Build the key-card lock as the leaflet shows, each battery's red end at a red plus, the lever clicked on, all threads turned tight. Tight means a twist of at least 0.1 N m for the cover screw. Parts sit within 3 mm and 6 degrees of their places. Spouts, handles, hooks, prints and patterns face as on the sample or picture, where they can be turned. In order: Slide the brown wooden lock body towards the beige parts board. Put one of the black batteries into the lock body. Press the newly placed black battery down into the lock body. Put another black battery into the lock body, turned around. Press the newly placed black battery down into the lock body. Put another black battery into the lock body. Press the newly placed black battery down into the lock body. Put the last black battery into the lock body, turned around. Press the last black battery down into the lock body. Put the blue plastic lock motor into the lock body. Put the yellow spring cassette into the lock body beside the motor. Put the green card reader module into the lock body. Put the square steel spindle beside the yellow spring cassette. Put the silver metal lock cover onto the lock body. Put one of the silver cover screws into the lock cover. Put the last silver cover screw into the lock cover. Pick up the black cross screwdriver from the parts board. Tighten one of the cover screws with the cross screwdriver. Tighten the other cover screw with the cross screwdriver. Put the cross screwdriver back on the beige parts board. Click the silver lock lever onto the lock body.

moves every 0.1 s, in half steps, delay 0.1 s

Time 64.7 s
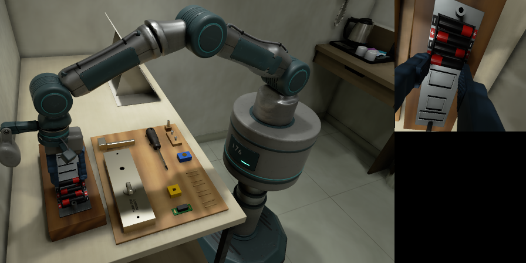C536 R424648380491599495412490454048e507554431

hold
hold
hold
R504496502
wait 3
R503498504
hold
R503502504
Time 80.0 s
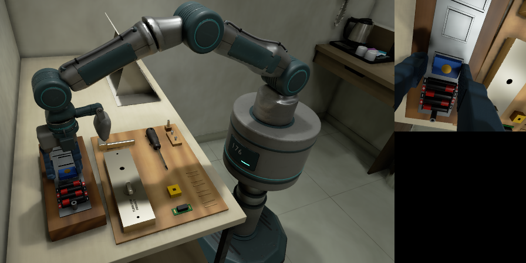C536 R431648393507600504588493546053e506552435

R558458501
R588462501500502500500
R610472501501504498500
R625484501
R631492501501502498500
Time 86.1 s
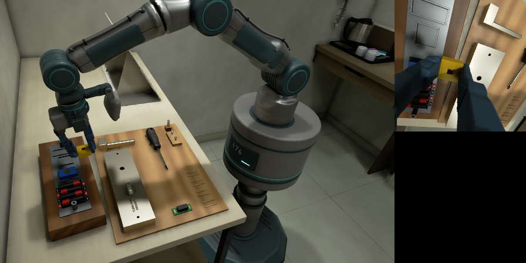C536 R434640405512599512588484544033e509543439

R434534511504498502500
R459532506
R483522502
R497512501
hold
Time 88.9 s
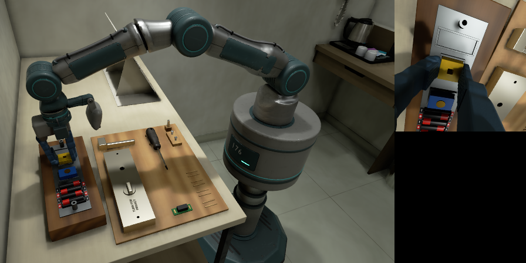C536 R422651407508600505588490546033e500558441

hold
hold
R504496500500500500510
hold
hold
R505494503
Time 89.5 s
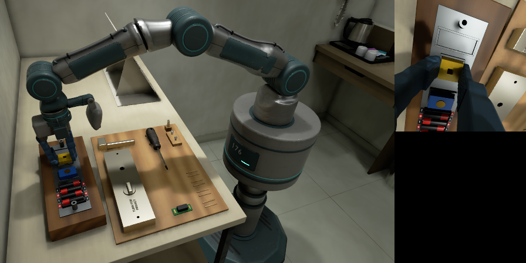C536 R422651407508600505588490546033e500558441

R505490503
R504482502
R508470497
R516460495
R538454488
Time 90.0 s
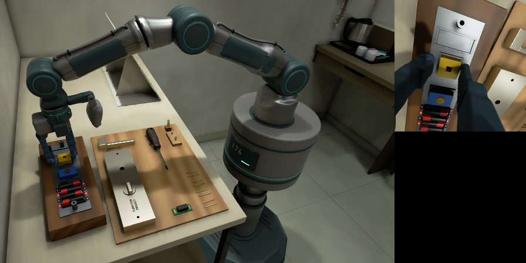C536 R422649407508600505588490546043e501556441

R561454482
R591462472500502500500
R613474464
R628486460501502498500
R632492457499502497500
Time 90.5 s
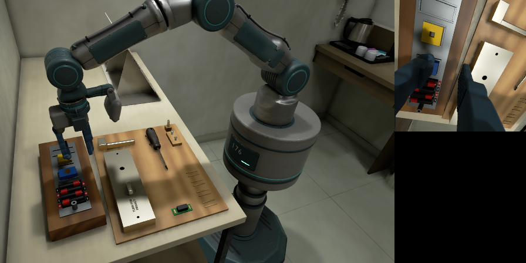C536 R439639402508600505589491545043e512538440

R633496457
R633496457499502497500
R635498457501502498500
R635500457
R634504458499502497500
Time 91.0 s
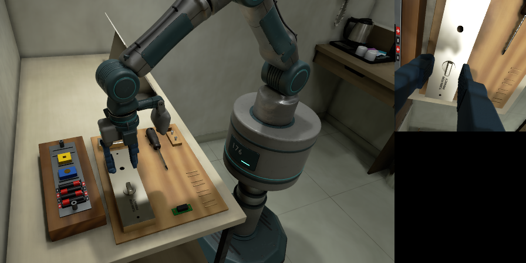C536 R473639391509600505589490544043e531522437

R628510460
R617528463499502497500
R605544466
R581552474498502499500
R556550484498502499500
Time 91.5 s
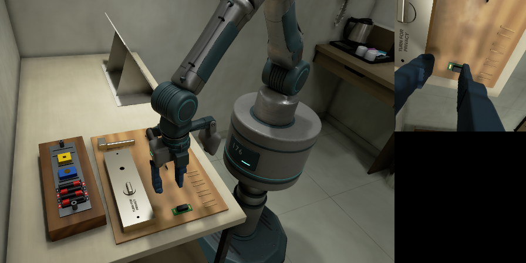C536 R503644381509599505590490542043e545516432

R529538494
R512522497
R502508501
hold
hold
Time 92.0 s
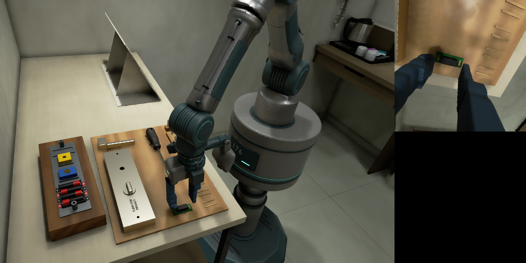C536 R511653379509599504590490541043e545519427

hold
hold
hold
R498498504
hold
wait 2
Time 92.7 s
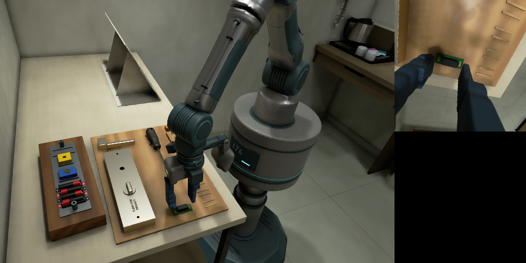C536 R511653379509599504590490541043e545519427

R499504502500500500496
R499510502
R499522502
R502528501
R502530501
R500526500500502500500
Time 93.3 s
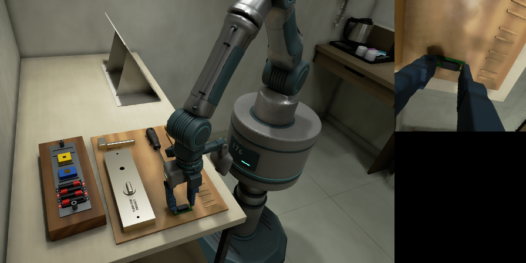C536 R510657379509599504590490541039e543521425

R499518502
R497508501
hold
hold
hold
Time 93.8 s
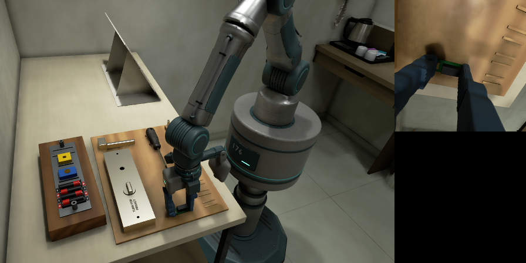C536 R510662379510599504591489541039e542524423

R501498503500500500461
hold
hold
hold
hold
hold
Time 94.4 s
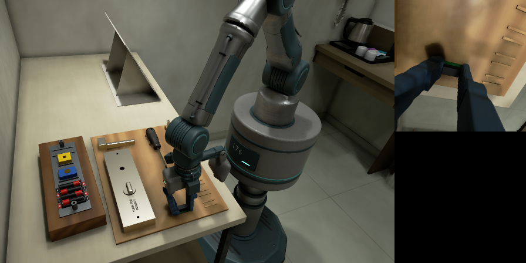C536 R510662379510599504591489541028e542524423

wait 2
R501492503
R499482502
R497466503
R490448507
R472430514502498501500
R453420523
